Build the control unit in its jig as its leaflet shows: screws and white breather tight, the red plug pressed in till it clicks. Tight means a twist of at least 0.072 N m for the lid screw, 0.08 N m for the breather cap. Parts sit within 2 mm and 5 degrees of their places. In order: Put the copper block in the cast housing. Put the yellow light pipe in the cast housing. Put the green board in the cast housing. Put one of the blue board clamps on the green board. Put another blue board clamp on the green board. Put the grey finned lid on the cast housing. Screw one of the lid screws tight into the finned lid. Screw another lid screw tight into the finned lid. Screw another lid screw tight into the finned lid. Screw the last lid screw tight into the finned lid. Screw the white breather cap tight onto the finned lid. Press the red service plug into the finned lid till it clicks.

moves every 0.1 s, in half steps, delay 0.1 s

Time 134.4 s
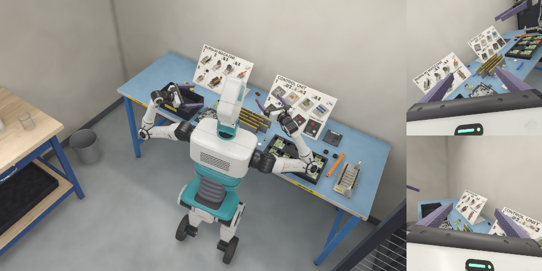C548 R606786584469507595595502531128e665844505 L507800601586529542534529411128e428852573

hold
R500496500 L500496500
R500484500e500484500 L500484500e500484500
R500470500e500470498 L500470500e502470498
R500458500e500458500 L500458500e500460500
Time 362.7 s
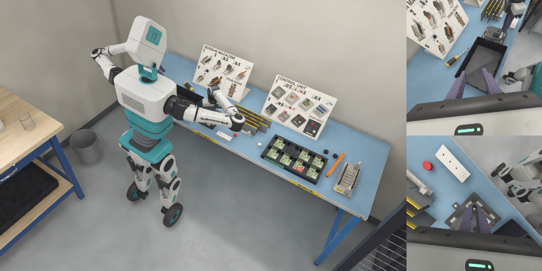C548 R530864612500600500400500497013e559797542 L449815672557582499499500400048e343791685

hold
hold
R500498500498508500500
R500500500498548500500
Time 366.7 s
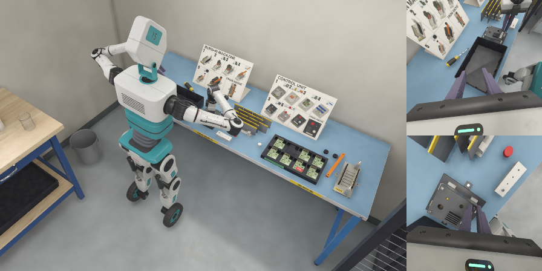C548 R530864612500600500496500400013e557804542 L449815672558582499499500400048e343791685

R500502500500390500500
R500500500500390500500
R500500500500392500500
R500500500500392500500
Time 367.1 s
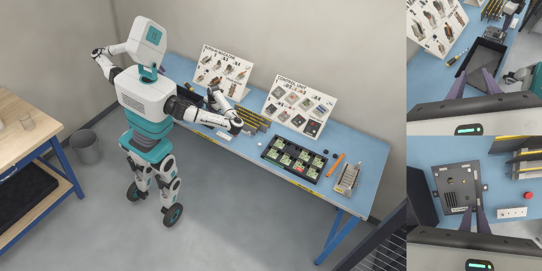C548 R530864612500600500572500431013e558803542 L449815672557582499499500400048e343791685

R500500500500390500500
R500500500500390500500e505486497
R500500500500392500500
R500500500500392502500
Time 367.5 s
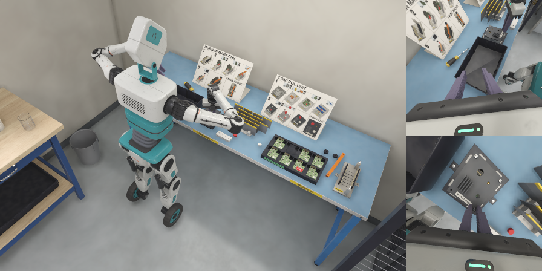C548 R530864612500600500600500507013e558801542 L449815672557582499499500400048e343791685

R500500500500390502500
R500500500500390500500
R500500500500392500500
R500500500500392500500
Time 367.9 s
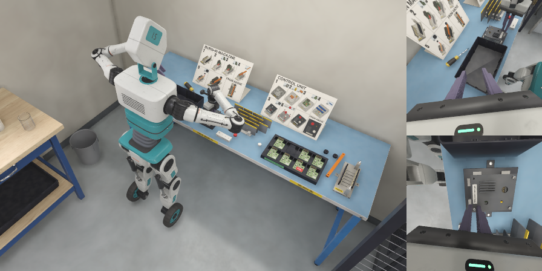C548 R530864612500600500562500579013e559800542 L449815672557582499499500400048e343791685

R500500500500390500500
R500500500500390500500
R500500500500392500500
R500500500500392500500
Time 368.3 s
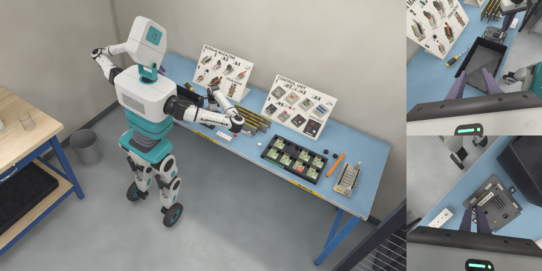C548 R530864612500600500483500599013e559799542 L449815672558582499499500400048e343791685

R500500500500390500500e502490500
R500500500500390500500
R500500500500392500500
R502500500500392500500
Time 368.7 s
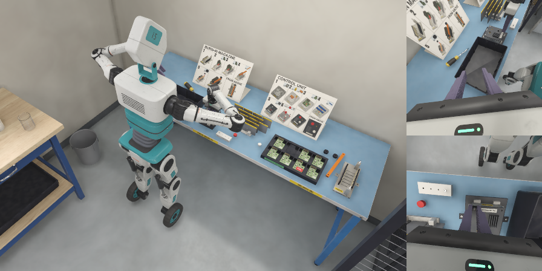C548 R530864612500600500415500553013e559798542 L449815672558582499499500400048e343791685

R502498500500398500500
R500500500500438500500
R500500500500478500500
hold
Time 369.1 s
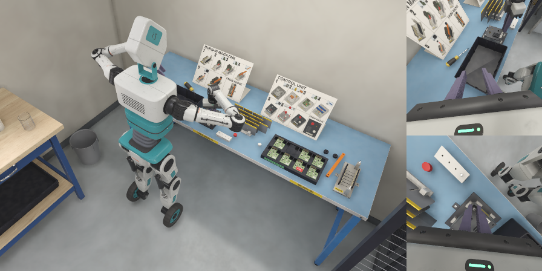C548 R530864612500600500400500497013e559797542 L449815672557582499499500400048e343791685

hold
R500500500500502500487
hold
hold
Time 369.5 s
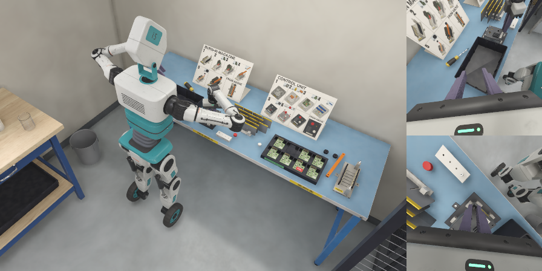C548 R530863612500600500400500497013e559797542 L449815672557582499499500400048e343791685

hold
R500500500500508500500
R500500500498546500500
R500500500498586500500
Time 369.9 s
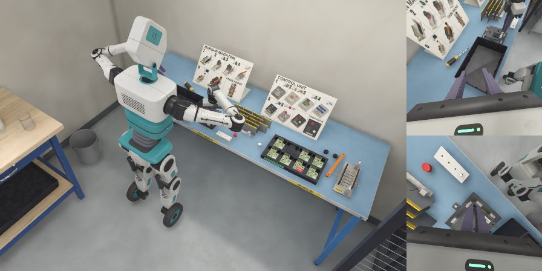C548 R530863612500600500401500512008e559797543 L449815672557582499499500400048e343791685

R500500500500606500500
R500500500500610500500e500498498
R500500500500608500500
R500500500500608500500
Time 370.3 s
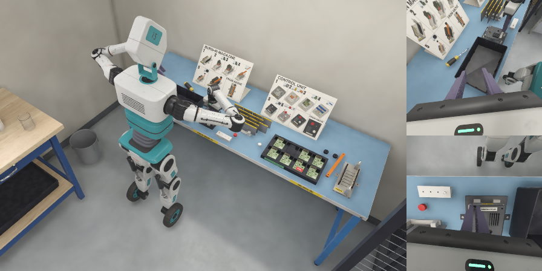C548 R530863612500600500433500575008e559798543 L449815672558582499499500400048e343791685

R500502500500610500500
R500502500500610500500
R500502500500608500500
R500502500500608500500
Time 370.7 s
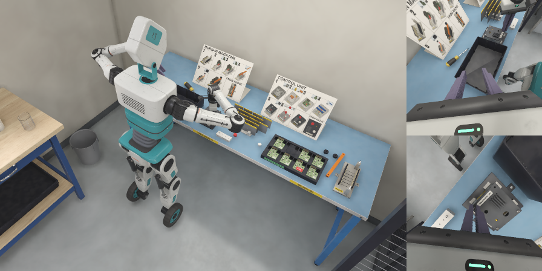C548 R530864612499600500511500599008e559799542 L449815672558582499499500400048e343791685

R500502500498610500500
R500502500498610500500
R500502500500608500500e500500500
R500502500500608498500
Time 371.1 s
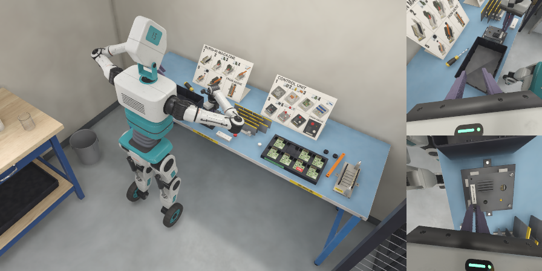C548 R530864612499600500581501559008e558801542 L449815672557582499499500400048e343791685

R500502500500610498500
R500502500500610500500
R500502500500608500500
R500502498500608500500
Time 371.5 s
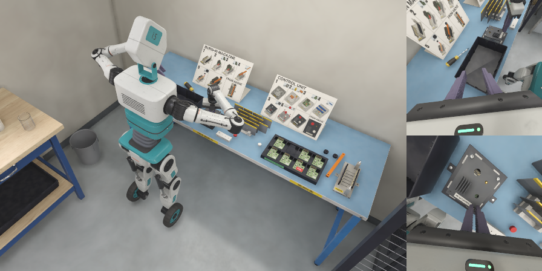C548 R530864612500600500598500479008e558802542 L449815672557582499499500400048e343791685

R500502498500608500500
R500502500500610500500
R500502500500610500500e500500500
R500502500500608500500
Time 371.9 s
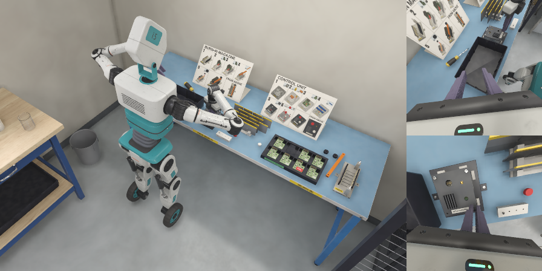C548 R530864612500600500550500414008e558803542 L449815672558582499499500400048e343791685

R500502500500608500500
R500502500500610500500
R500502500500610500500
R500502500500602500515
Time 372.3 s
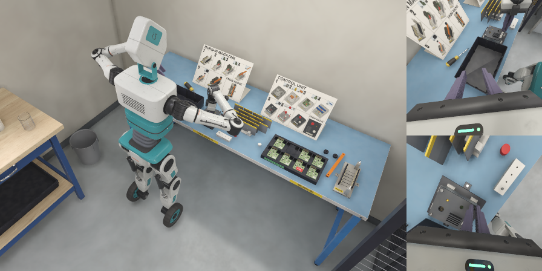C548 R530864612500600500470500405008e557804542 L449815672558582499499500400048e343791685

R500502500500562500505
R500502500500520500500
hold
hold
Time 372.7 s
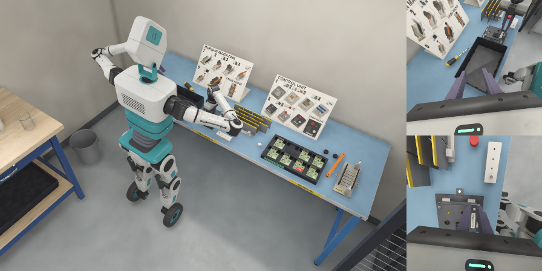C548 R530864612500600500436500423013e557806542 L449815672557582499499500400048e343791685

R500502500500500500500
R500502500500492500500
R500502500500452500500
R500502500500412500500
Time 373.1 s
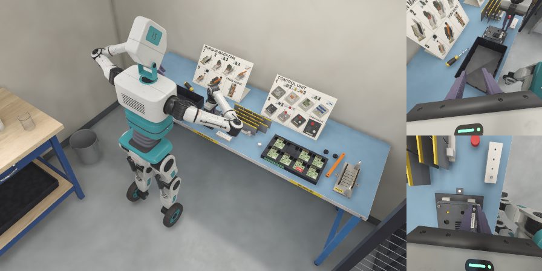C548 R530864612500600500442500419013e557806542 L449815672558582499499500400048e343791685

R500502500500394500500
R500500500500390500500
R500500500500390500500e504486501
R500502500500392500500
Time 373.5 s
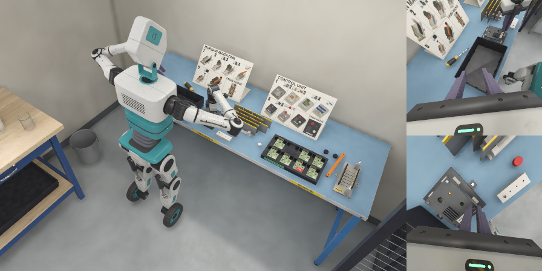C548 R530864612500600500518500402013e557804542 L449815672557582499499500400048e343791685

R500500500500392500500
R500500500500390502500
R500500500500390500500
R500500500500390500500
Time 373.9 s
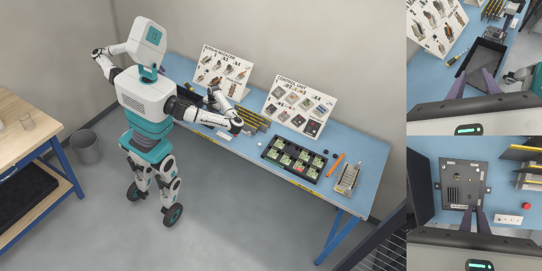C548 R530864612500600500585500447012e558802542 L449815672557582499499500400048e343791685

R500500500500390500500
R500500500500392500500
R500500500500392500500
R500500500500392502500
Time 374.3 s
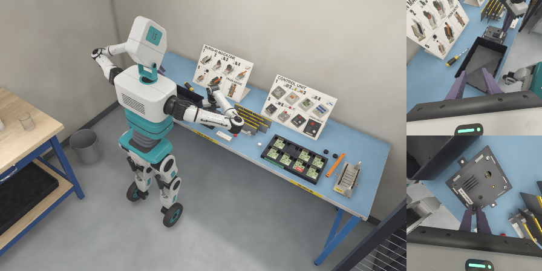C548 R530864612500600500596500527013e558801542 L449815672557582499499500400048e343791685

R500500500500390502500e502488498
R500500500500390500500
R500500500500392500500
R500500502500392500500
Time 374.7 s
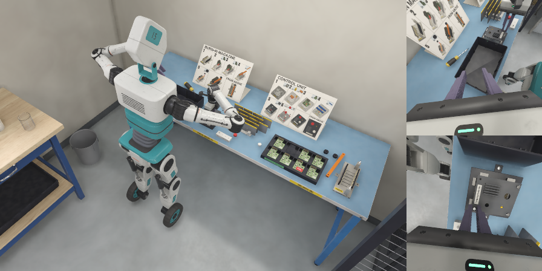C548 R530864612500600500544500590013e559799542 L449815672558582499499500400048e343791685

R500500500500390500500
R500500500500390502500
R500500500500392502500
R500500500500392500500
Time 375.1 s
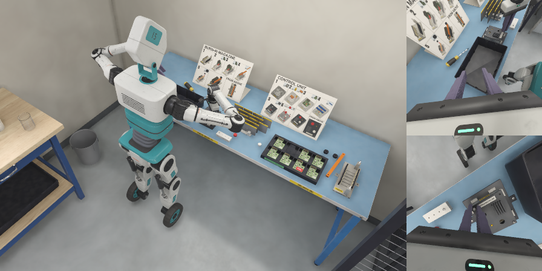C548 R530864612499600500463500593013e559799542 L449815672557582499499500400048e343791685

R500500500500390500500
R500500500500390500500
R500500500500392500500e502490502
R500500500500400500500
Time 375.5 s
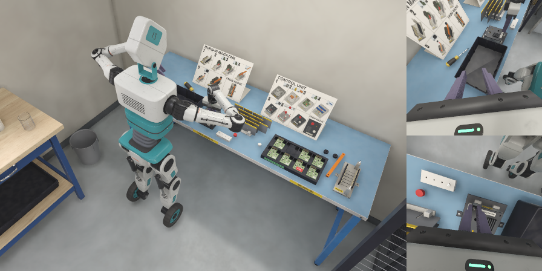C548 R530864612500600500406500535013e559798543 L449815672557582499499500400048e343791685

R500498500500438500500
R500500500500478500500
hold
hold
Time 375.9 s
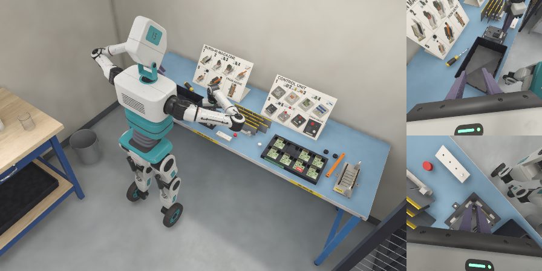C548 R530863612500600500400500497013e559797543 L449815672557582499499500400048e343791685

R500500500500500500487
hold
hold
hold
R500500500500508500500
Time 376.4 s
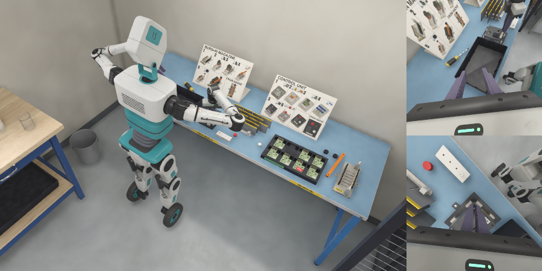C548 R530864612500600500400500497008e559797543 L449815672557582499499500400048e343791685

R500500500500548500500
R500500500500588500500
R500500500500606500500
R500500500500608500500
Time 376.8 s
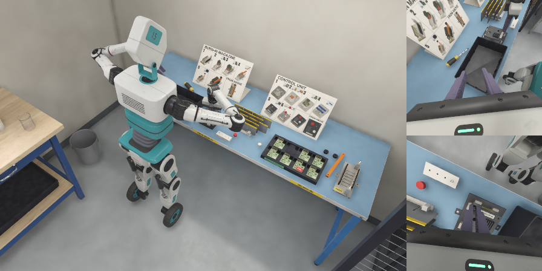C548 R530864612500600500409500541008e559797543 L449815672557582499499500400048e343791685

R500500500500608500500
R500500500500610500500e500500502
R500500500500610500500
R500500500500608500500
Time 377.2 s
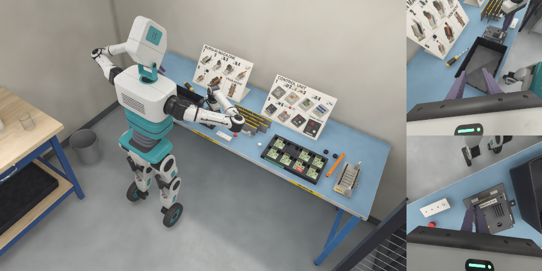C548 R530864612500600500470500595008e559798542 L449815672557582499499500400048e343791685

R500500500500608500500
R500500500500610500500
R500500500500610500500
R500500500500608500500
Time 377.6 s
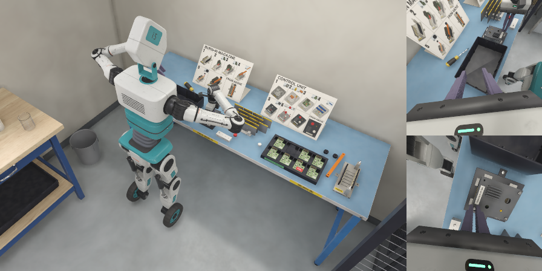C548 R530864612500600500559500581008e558800542 L449815672557582499499500400048e343791685

R500500500500608500500e500500502
R500500500500610500500
R500500500500610500500
R500500500500608500500
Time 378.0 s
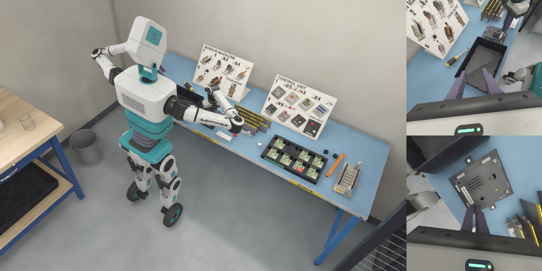C548 R530864612500600500598500521008e558800542 L449815672557582499499500400048e343791685

R500502500500608500500
R500502500500610500500
R500502500498610500500
R500502500498608500500
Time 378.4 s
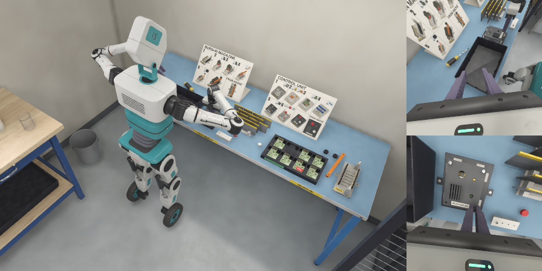C548 R530864612500600500581500441008e558802542 L449815672558582499499500400048e343791685

R500502500500608500500e500498498
R500502500500610500500
R500502500500610500500
R500502500500608500500
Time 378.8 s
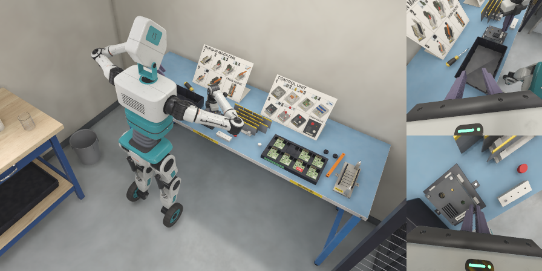C548 R530864612499600500511500401008e558803542 L449815672558582499499500400048e343791685

R500502500500608500500
R500502500500602500515
R500502500498564500505
hold
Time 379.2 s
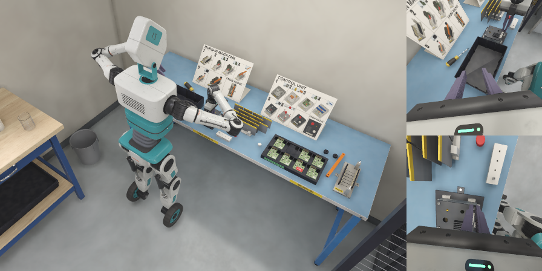C548 R530864612500600500437500422008e557805542 L449815672557582499499500400048e343791685

R500502500500502500500
hold
hold
R500502500500492500500
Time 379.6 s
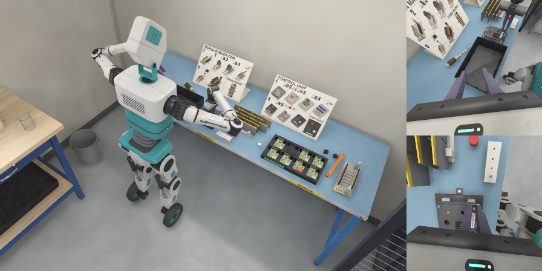C548 R530864612500600500436500423013e557805542 L449815672557582499499500400048e343791685

R500502500500454500500
R500502498500412500500
R500502500500394500500
R500500500500390500500
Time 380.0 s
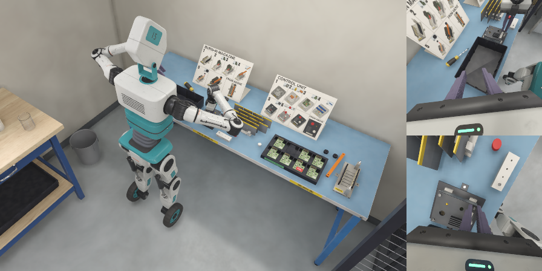C548 R530864612500600500476500403013e557805542 L449815672558582499499500400048e343791685

R502500500500390500500
R502502500500390500500
R500500500500390500500
R500500500500392500500e504486501
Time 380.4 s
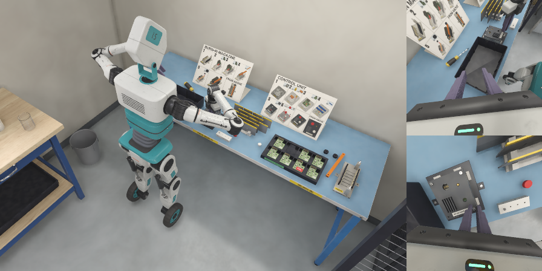C548 R530864612500600500556500417013e558804542 L449815672557582499499500400048e343791685

R500500500500392500500
R500500500500390502500
R498500500500390502500
R500500500500392500500
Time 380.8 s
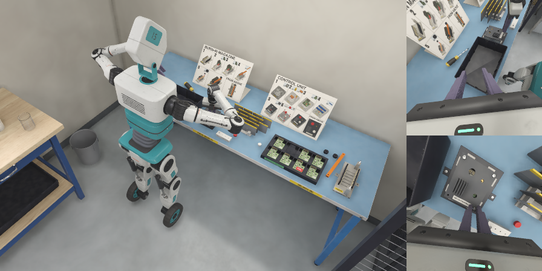C548 R530864612500600499599500486013e558801542 L449815672557582499499500400048e343791685

R500500500500392500500
R500500500500390500500
R500500500500390500500
R500500500500390500500
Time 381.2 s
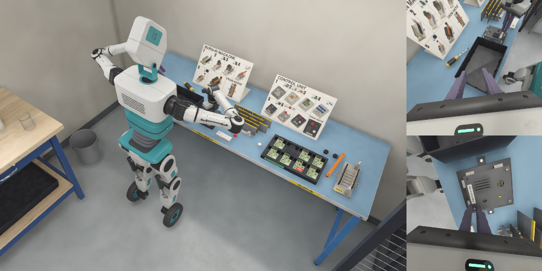C548 R530864612500600500577500564013e558801542 L449815672557582499499500400048e343791685

R500500500500392502500
R500500500500392502500e502488498
R500500500500392500500
R500500500500390500500
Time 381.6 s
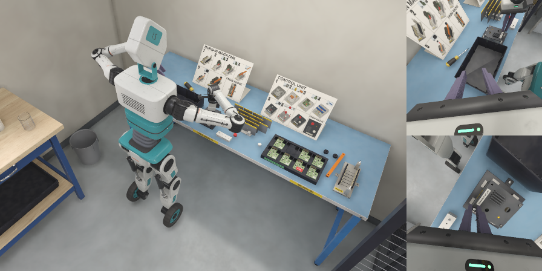C548 R530864612500600500504500600013e559799542 L449815672558582499499500400048e343791685

R500500502500390500500
R502500500500392500500
R500500500500392500500
R500500500500390500500
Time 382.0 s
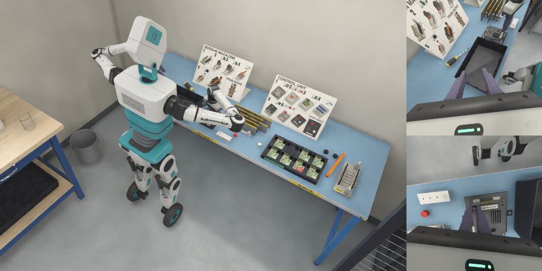C548 R530864612500600500429500570013e559798542 L449815672557582499499500400048e343791685

R500500500500390500500
R500500500500400500500
R500498500500438500500
R500498500500478500500
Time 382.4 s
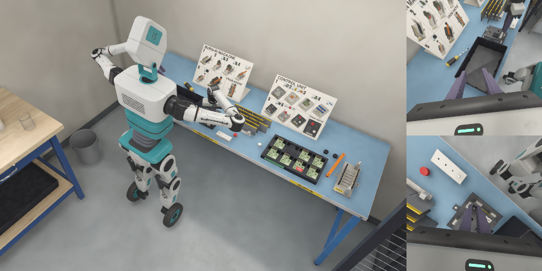C548 R530864612500600500400500501013e559797542 L449815672557582499499500400048e343791685

hold
hold
R500502500500500500487
hold
hold
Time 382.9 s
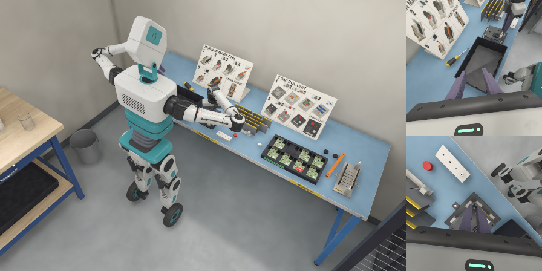C548 R530864612500600500400500497010e559797542 L449815672557582499499500400048e343791685

R500500500
R500500500500508500500
R500500500500548500500e502492498
R500500500500588500500
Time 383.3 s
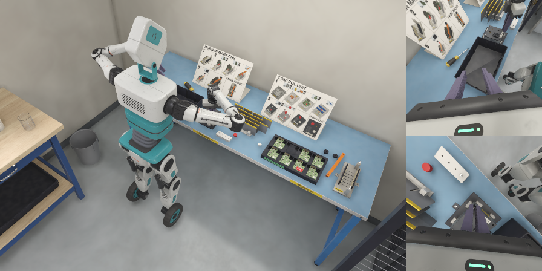C548 R530864612500600500401500512008e559797542 L449815672557582499499500400048e343791685

R500500500500606500500
R500500500500608500500
R500500500500608500500
R500500500500610500500
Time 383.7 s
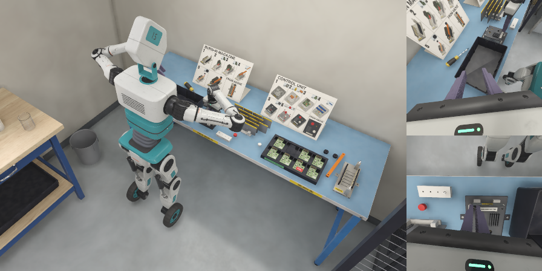C548 R530864612500600500433500574008e559797542 L449815672557582499499500400048e343791685

R500500500500610500500
R500500500500608500500
R500500500500608500500
R500500500500610500500
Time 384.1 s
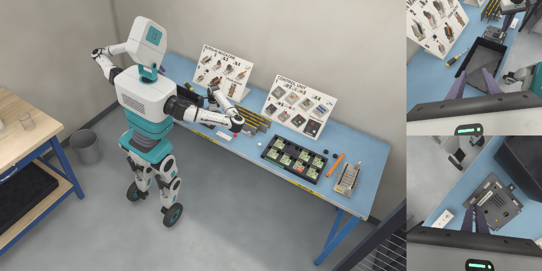C548 R530864612500600500510500599008e559799542 L449815672557582499499500400048e343791685

R500500500500610500500
R500500500500608500500e500500500
R500500500500608500500
R500500500500610500500
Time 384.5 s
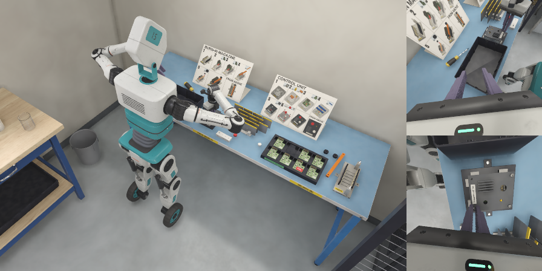C548 R530864612500600500581500559008e559800542 L449815672557582499499500400048e343791685

R500500500500610500500
R500500498500610500500
R500500498500608500500
R500500498500608500500
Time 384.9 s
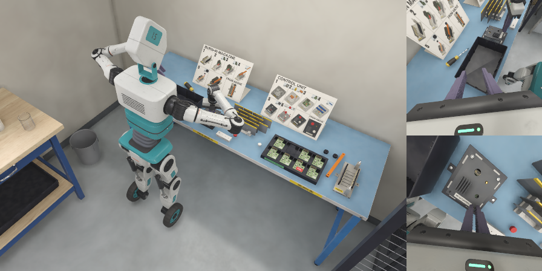C548 R530864612500600500595500470008e558802542 L449815672557582499499500400048e343791685

R500500500498610500500
R500500500498610500500e499504504
R500500500500610500500
R500502500500610500500
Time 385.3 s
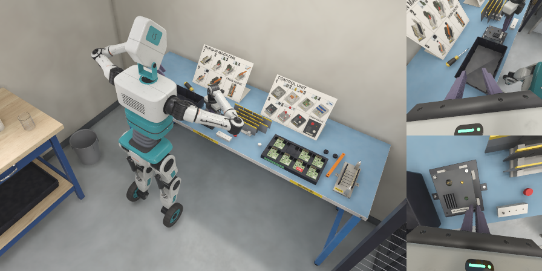C548 R530864612500600500551500414008e558803543 L449815672558582499499500400048e343791685

R500502500500610500500
R500502500500610500500
R500502500498610500500e500504502
R500502500498602500500
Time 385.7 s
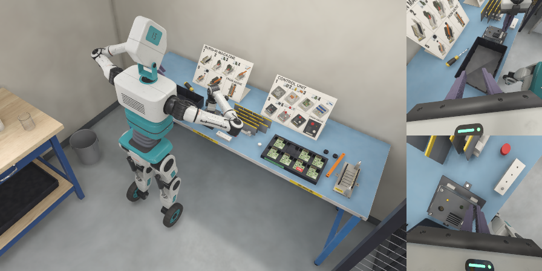C548 R530864612500600500470500405008e557805542 L449815672558582499499500400048e343791685

R500502500500564500500
hold
hold
hold
